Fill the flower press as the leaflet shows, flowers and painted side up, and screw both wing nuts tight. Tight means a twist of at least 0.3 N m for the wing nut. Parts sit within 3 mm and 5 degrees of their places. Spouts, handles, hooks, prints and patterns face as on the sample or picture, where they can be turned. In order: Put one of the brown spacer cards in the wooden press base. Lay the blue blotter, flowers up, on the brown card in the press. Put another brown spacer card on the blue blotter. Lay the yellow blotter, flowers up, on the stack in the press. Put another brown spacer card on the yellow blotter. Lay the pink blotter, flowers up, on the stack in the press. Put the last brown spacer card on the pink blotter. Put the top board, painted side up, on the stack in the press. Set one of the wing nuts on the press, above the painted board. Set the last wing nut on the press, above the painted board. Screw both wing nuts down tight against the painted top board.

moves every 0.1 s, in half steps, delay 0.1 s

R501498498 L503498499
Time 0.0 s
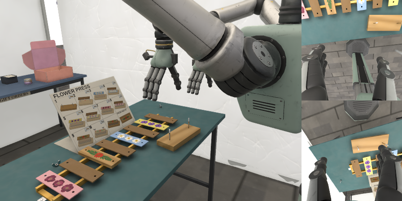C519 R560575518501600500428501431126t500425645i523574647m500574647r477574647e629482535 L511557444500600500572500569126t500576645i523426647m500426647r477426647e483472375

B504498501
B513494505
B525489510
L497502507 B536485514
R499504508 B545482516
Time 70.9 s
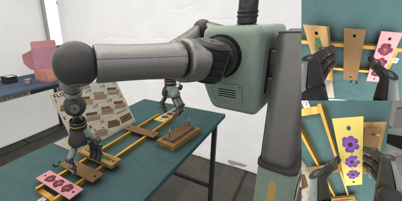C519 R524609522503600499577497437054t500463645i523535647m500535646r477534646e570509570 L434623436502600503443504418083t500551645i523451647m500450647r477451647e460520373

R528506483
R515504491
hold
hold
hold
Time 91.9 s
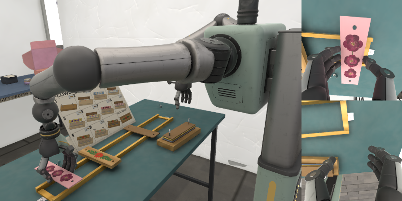C519 R541609557503600503557496582083t500448645i523550647m500549647r477549647e599502580 L416615420501600504441503420054t500537645i523465646m500465646r477465646e463520366

L577460566498536499500
L586482576498542499500
L591496578500546500500e482486538
L591500578500546500500e479484546
L591498578501544498500e477484557
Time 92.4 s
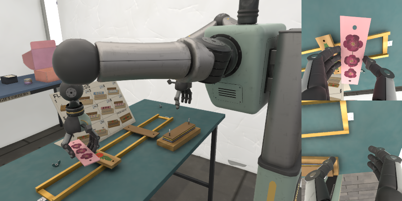C519 R541609557503600503557496582083t500448645i523550647m500549647r477549647e599502580 L436609437502600503418503443054t500537645i523465646m500465646r477465646e461518370

L591498578501544498500e476488566
L591498578501546498500e476484575
L592498576500546500500
L591498578500544500500
L593498579501544498500
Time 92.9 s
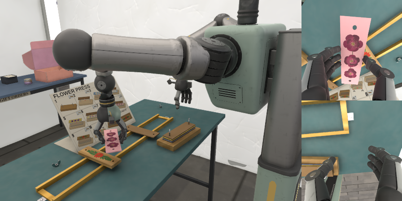C519 R541609557503600503557496582083t500448645i523550647m500549647r477549647e599503580 L460609457502600501402503482054t500537645i523465646m500465646r477465646e455513388

L590498577501544498500e490486604
L590498575502544501500e498486611
L590496577502544501500e505490614
L592498576501546498500e515494618
L592498576501546498500e524494617
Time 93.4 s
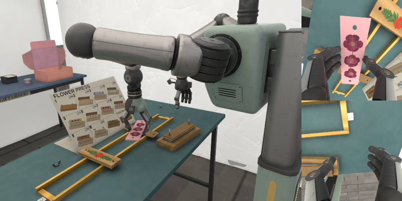C519 R541609557503600503557496582083t500448645i523550647m500549647r477549647e599502580 L485608479502600500403502524054t500537645i523465646m500465646r477465646e453510417

L590498577500544500500e531496616
L587498574500542500500e537500610
L579498566502538501500e543498597
L568502556502528501500e539500579
L556504544501518498500e535506562
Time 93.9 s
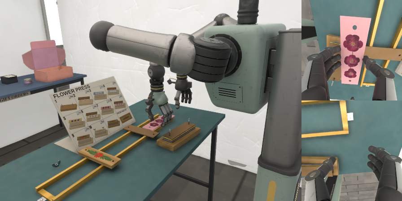C519 R541609558503600503557496582083t500448645i523550647m500549647r477549647e599502580 L508608499502600499420503560054t500537645i523465646m500465646r477465646e463509448

L538506528501510498500
L525506519
L513504510
hold
hold
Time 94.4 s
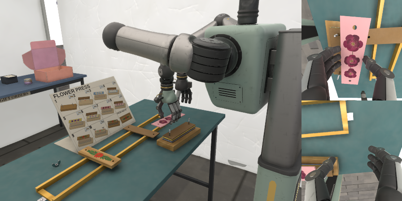C519 R541609558503600503557496582083t500448645i523550647m500549647r477549647e599502580 L518610507503600499426503567054t500537645i523465646m500465646r477465646e470510459

hold
hold
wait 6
L498500495
hold
hold
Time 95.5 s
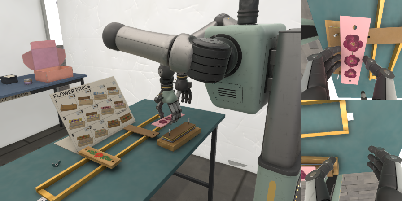C519 R541609558503600503557496582083t500448645i523550647m500549647r477549647e599502580 L518610507503600499426503567054t500537645i523465646m500465646r477465646e469510459

L502498496
L511498494
L523500490
L538500487
L547500485e521490523
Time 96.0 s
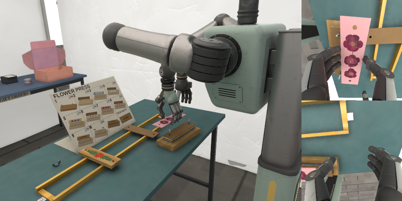C519 R541609558503600503557496582083t500448645i523550647m500549647r477549647e599502580 L521611506503600499426503567054t500537645i523465646m500465646r477465646e470511461

L545502486e523474522
L535504488e518484518
L523506490
L511506494
L504508495
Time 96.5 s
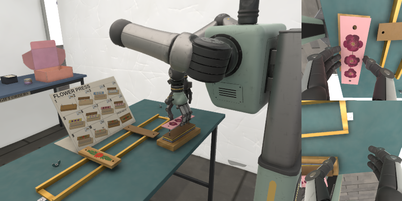C519 R541609558503600503557496582083t500448645i523550647m500549647r477549647e599502580 L530612503503600499426503567054t500537645i523465646m500465646r477465646e475508465

L502512496
L502516496
L501514498
L499508497
hold
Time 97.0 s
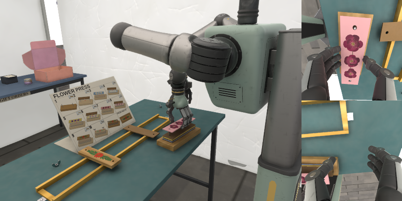C519 R541609558503600503557496582083t500448645i523550647m500549647r477549647e599502580 L531615503503600498426503567054t500537645i523465646m500465646r477465646e475511466

hold
L501512498
L503524499
L502518496
L500506494502502501500
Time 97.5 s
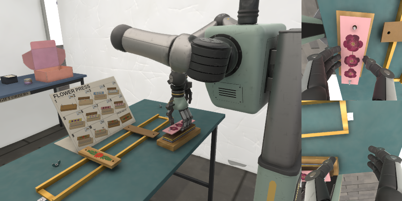C519 R541609558503600503557496582083t500448645i523550647m500549647r477549647e599502580 L531619503503600498426503567054t500537645i523465646m500465646r477465646e475513467

L498502495
hold
L497500497
L498502499
L499508497
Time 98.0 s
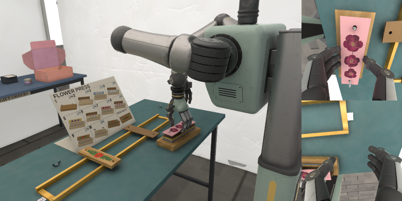C519 R541609558503600503557496582083t500448645i523550647m500549647r477549647e599502580 L531620503503600499427502568054t500537645i523465646m500465646r477465646e475514467

L502514496
L502514496
L502508496
L499502497
L499500497
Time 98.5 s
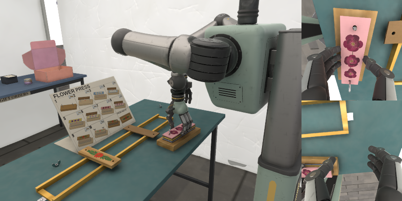C519 R541609558503600503557496582083t500448645i523550647m500549647r477549647e599502580 L531622503503600499427503568054t500537645i523465646m500465646r477465646e475516467

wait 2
Lt500494500i500503500m500503500r500503500
L501500498t500501500i500500501m500501500r500501500
L501502498i500499500m500499500r500499500
hold
Lt500501500i500499500m500499500r500498500
Li500498500m500498500
Lt500505500i500495500m500495500r500495500
Lt500508500i500492500m500492500r500492500
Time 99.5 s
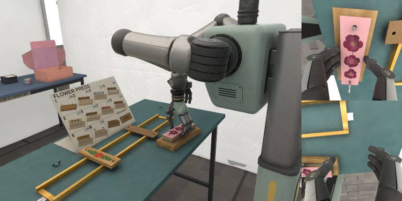C519 R541609558503600503557496582083t500448645i523550647m500549647r477549647e599502580 L531623503503600499427502568058t500539645i523464647m500464646r477464646e475516467

L500498496t500511500i500489500m500489500r500489500
Lt500510500i500490500m500490500r500490500
hold
L501498498
hold
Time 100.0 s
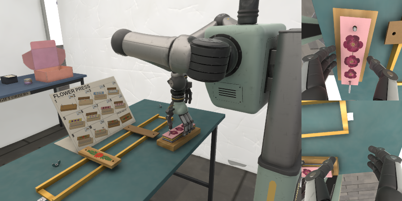C519 R541609558503600503557496582083t500448645i523550647m500549647r477549647e599502580 L531623503503600499427502568081t500550645i523451647m500451647r477452647e475516467

hold
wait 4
L501494498
L501488498
L499474497
L500454496500498500500
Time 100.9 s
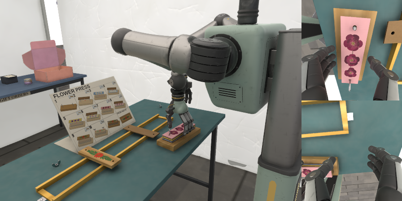C519 R541609558503600503557496582083t500448645i523550647m500549647r477549647e599502580 L531620503503600499427502568083t500551645i523450647m500450647r477450646e475514467

R487498490 L486440488500488500500
R465498479 L459438473500472500500e469456449
R437498464 L431452457500458500500
R414498452 L413478448501446498500
R401498445 L406496445501442498500
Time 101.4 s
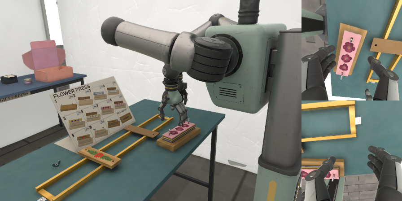C519 R531609553503600503557496582083t500448645i523550647m500549647r477549647e591502578 L520608497502600500412502548083t500551645i523450647m500450647r477450646e468506456

R398498443 L407502443498440499500
R399498446 L409500444498440499500e461506398
R399498446 L410500444499440502500e470504399
R400500444 L410500446499440502500e476508400
R400502444 L408500445500440500500e483512398
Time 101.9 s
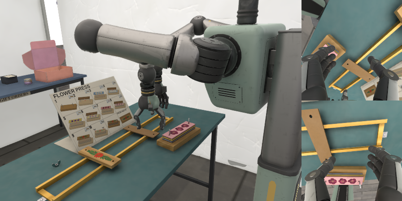C519 R503609538503600503557496582083t500448645i523550647m500549647r477549647e564505565 L494608482503600501400503493083t500551645i523450647m500450647r477450646e456508428

R404514448 L406500445500440500500e489508399
R417528455 L409500444500442500500
R434542465 L410500446499440502500
R455546478 L411502447499440502500
R471542486 L413508449499444502500
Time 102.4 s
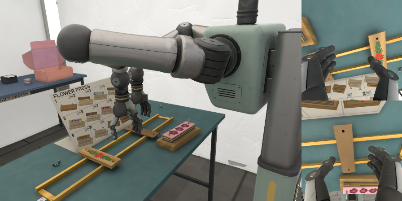C519 R480616525503600503557496582083t500448645i523550647m500549647r477549647e544512546 L468609467502600503420504440083t500551645i523450647m500450647r477450646e453511400

R484530491 L419522454500456500500
R493518495 L434534460500468500500e505520467
L452540470499482502500e502514486
L469534481499492502500
L483526489
